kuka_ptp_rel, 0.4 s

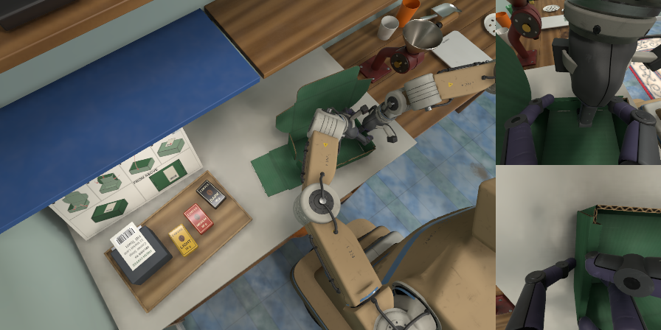R joints 116 15 -111 92 -66 13 89, 459 -123 878, 16 11 -98, 16 98 14, 5, tips 0 -11 144, 0 11 146. L joints 98 -2 -93 52 -48 38 151, 462 -116 935, -13 -75 -65, -98 18 0, 75, tips 0 45 146, 0 -46 146. Torso joints 398. Base. Camera 249 485 1874, 31 -22 -93, -57 -82 0

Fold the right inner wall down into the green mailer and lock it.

R: PTP_REL {A1 -0.03, A2 -0.09, A3 -0.06, A4 -0.32, A5 0.01, A6 0.14, A7 -0.21}
R: GRIP(9.5)
R: SET_thumb({thumb_x 0.0, thumb_y -5.4, thumb_z 1.2})
R: SET_index({index_x 0.0, index_y 12.2, index_z 4.6})
L: PTP_REL {A1 0.04, A2 -0.15, A3 -0.17, A4 -0.40, A5 0.03, A6 0.30, A7 -0.08}
L: GRIP(59.9)
L: SET_thumb({thumb_x 0.0, thumb_y -1.6, thumb_z 0.8})
L: SET_index({index_x 0.0, index_y 4.6, index_z 1.6})
